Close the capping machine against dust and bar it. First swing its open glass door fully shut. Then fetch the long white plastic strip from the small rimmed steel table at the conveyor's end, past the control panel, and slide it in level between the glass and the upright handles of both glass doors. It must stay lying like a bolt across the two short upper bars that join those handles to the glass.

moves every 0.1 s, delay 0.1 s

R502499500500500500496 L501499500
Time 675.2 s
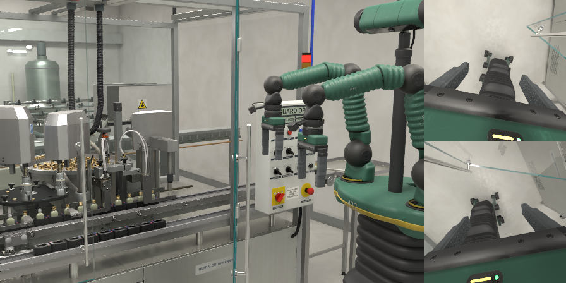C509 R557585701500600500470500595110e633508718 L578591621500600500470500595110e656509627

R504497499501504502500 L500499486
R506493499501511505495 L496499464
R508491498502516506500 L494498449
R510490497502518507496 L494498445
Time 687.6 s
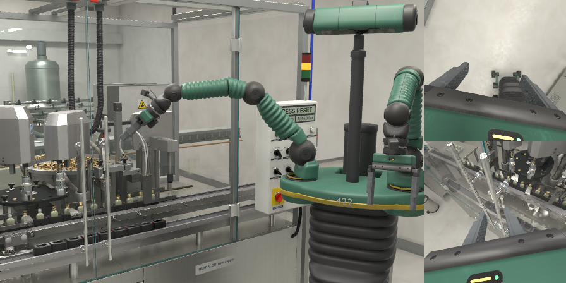C509 R418571720428569509510497599042e545523723 L629604589490597479424506564110e671510668

R549508467504488490500e528481499 L486520493487514503500
R549508466504488491505 L486518494487514503500
R550508466504488491500 L486517495487514503500
R551507467504487491506 L487516496486514502500
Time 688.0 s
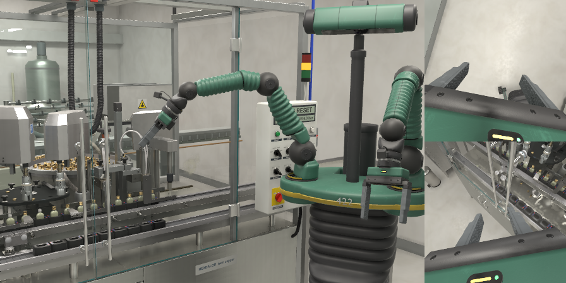C509 R438575705436577502492491599053e558515723 L623613586481592465438517577110e670510668

R551507467504487491500 L486515496486514502500
R550507467504488491505 L485513497486514502500
R550507467504488491500 L486512498485513501500
R550507467504487491506 L485511500485513501500
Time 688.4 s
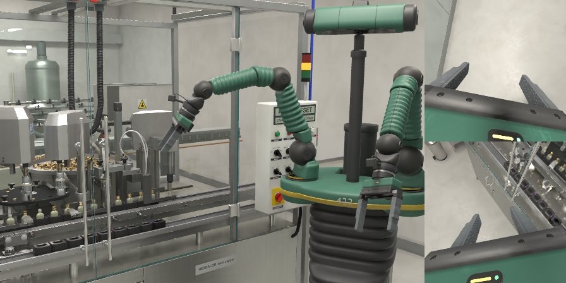C509 R458579691446584496473487595064e568511722 L616619584471582451454533583110e668511667

R550507468504487491500 L485510501486513501500
R551507467504487491505 L486509501485512500500
R551507467504487492500 L487509501484511500500
R550507467504488492506 L488508501484510500500
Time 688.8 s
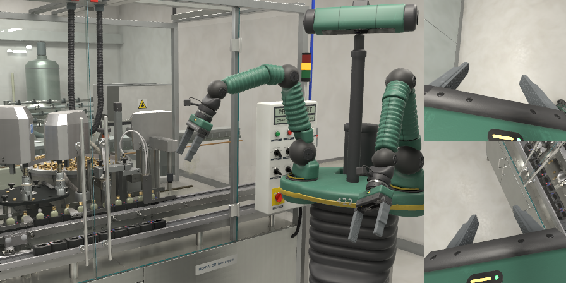C509 R479582677457590492454485588075e575509722 L609624584461571441470551581110e659513666

R550507468504488491500 L490506501483509499500
R551507468504487491505 L491505502483508499500
R551507468504487491500 L492505503482508499500
R540505475504490493500 L495503502486506499500e480514491
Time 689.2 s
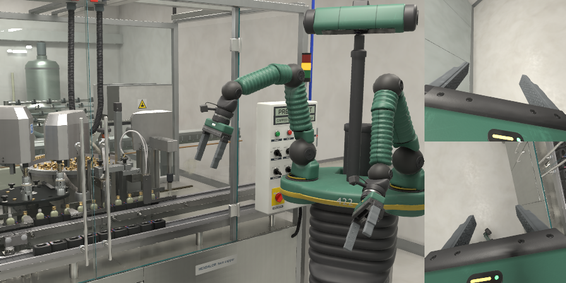C509 R499586663469595491437487577086e579508720 L605627585454555431481570569110e648519664

R521501488 L498501501493503500500e495507491
Le505501491
R512500495500497498506 L500499502496501500500e501503492
R530503483502493495500 L499500504489502499500e486511492
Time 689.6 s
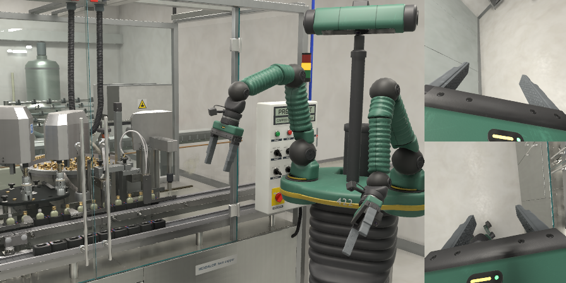C509 R506587659473596492433488573092e579509720 L604628585452549428483576563110e647521660

R544506472503489493505 L498502505484503497500e476519490
R549507468504488492500 L498502504482503497500e476523485
R550507468504488492506 L500502504481502497490e479526480
R550506469504488492500 L503501505481501496500e481529479
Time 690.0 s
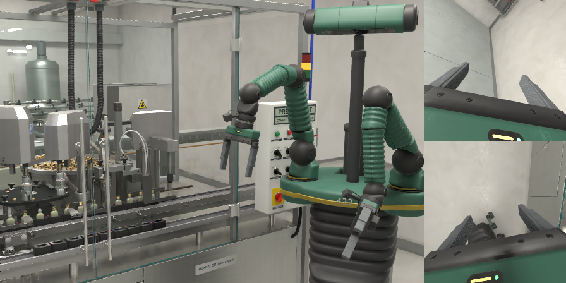C509 R525590646485599494420492560103e578509716 L603629587451532419489590543110e638530654

R549506470504488492505 L506500507481500496463e479531482
R547505472504488493500 L509500508482498496500e480533483
R540504476503490494500 L510500509482496495460e481534485
R529503483502493495500e489506487 L510499508483496495460e484534486
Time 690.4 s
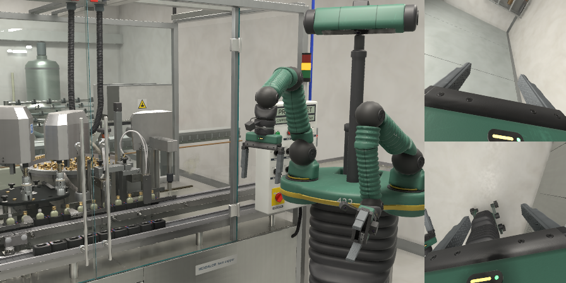C509 R544593634496600498411497545108e574512708 L606630590455513412496598517087e630543647

R518502491501496496500 L509499507485497496460e487531488
R508500497500498498500 L507499506489498497467e490524493
L505498504493498499500
L503498503497499500500
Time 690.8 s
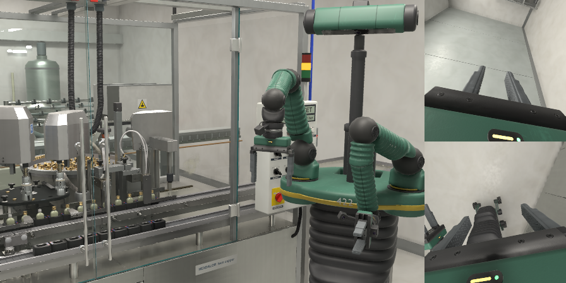C509 R548594631499600499409500542108e572513706 L608630592458501409500600501040e625553644

hold
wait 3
L501498500
R502498501 L502498499
hold
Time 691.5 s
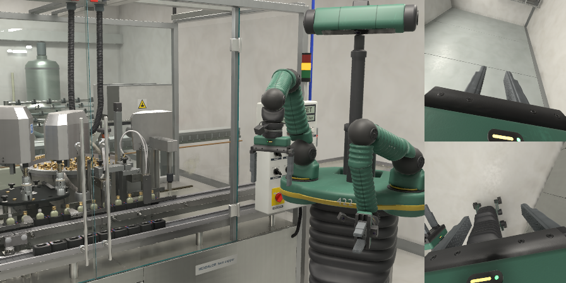C509 R548594631499600499409500542108e572513706 L608630592458500409500600500040e625553644

L502499500
hold
hold
hold
Le506501492
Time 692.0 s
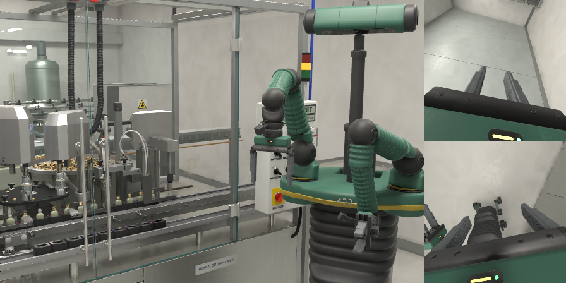C509 R549594631499600499409500542108e572513706 L609630592458500409500600500040e625553644

Le512501485
Le513501484
hold
hold
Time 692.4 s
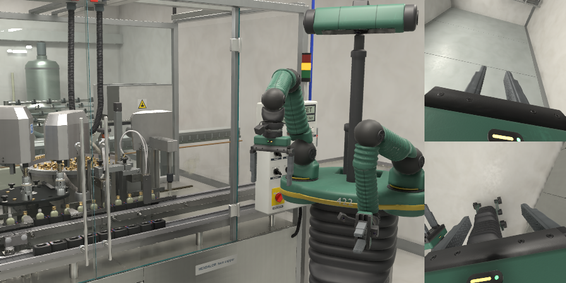C509 R549594631499600499409500542108e572513706 L609630592459500409500600500040e629553639

hold
hold
B499500500
B496501498
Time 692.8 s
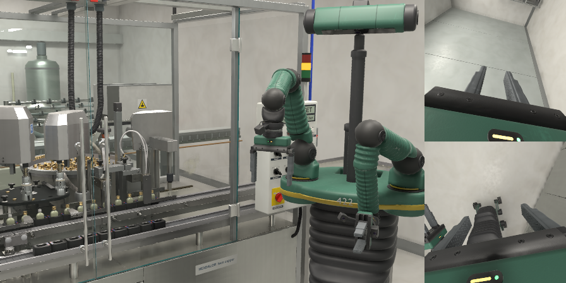C509 R549594631499600499409500542108e572513706 L609630592458500409500600500040e629554639

R502498501 B491502495
B485502491
B480503488
B474504485
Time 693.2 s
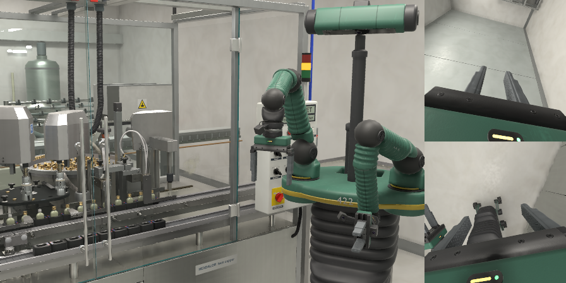C509 R550594638499600499410500544108e575513713 L609630597456500410500600500040e631554645

B469505482
B464506480
B460507477
B456507474
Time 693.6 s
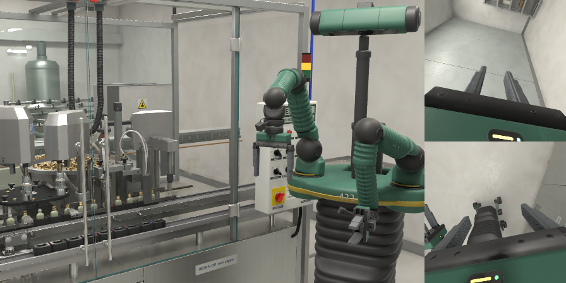C509 R553594658499600499413500550108e584513731 L610630613451500413500600500040e635554659

B451508471
B447509469
B444510468
B441511466
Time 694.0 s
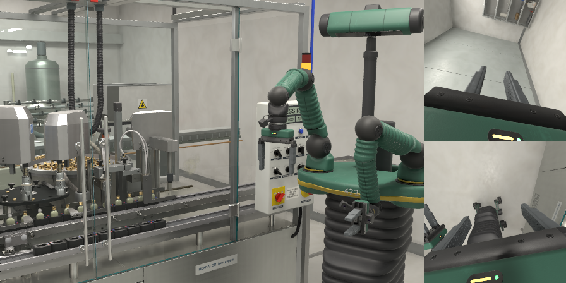C509 R561594686499600499418500557108e598513755 L613630636443500418500600500040e642554679

B438511464
B435511462
B433512461
B431513460
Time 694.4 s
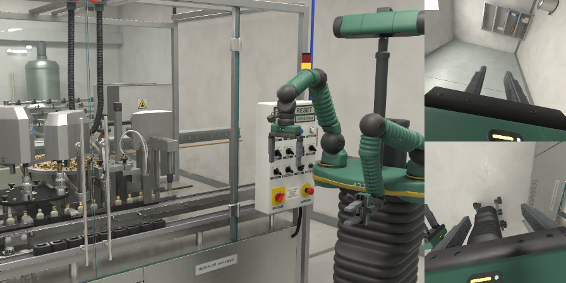C509 R575594719499600499425500567108e619513784 L621630663434500425500600500040e654554702

B430513459
B429513458
B429513458
B429513459
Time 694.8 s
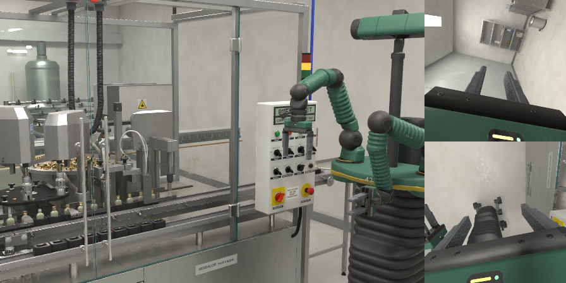C509 R594594754499600499435500576108e646513812 L632630693425500434500600500040e671554727

B429513459
B429513459
B430513459
B432512460
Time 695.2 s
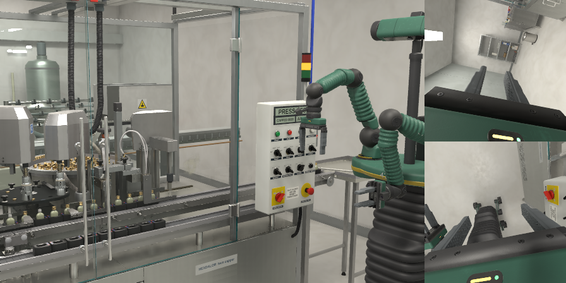C509 R618594785499600499445500583108e677513836 L648630720417500445500600500040e690554749

B435512462
B437511463
B439511465
B442510467
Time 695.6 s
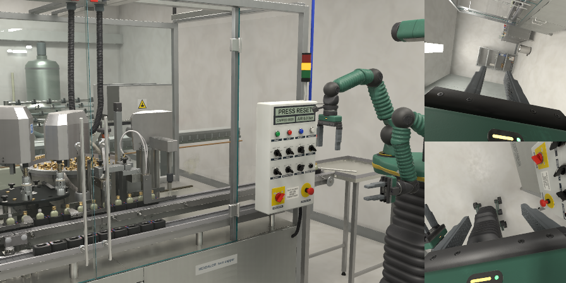C509 R642594811499600500455500589108e707513855 L665630743411500454500600500040e710554767

B446510468
B450509470
B454508473
B458507476
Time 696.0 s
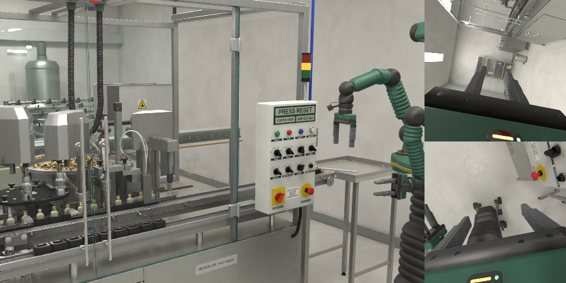C509 R664594830499600500463500593108e732513867 L680630760407500463500600500040e727554779

B462506478
B467505481
B472504484
B478504487
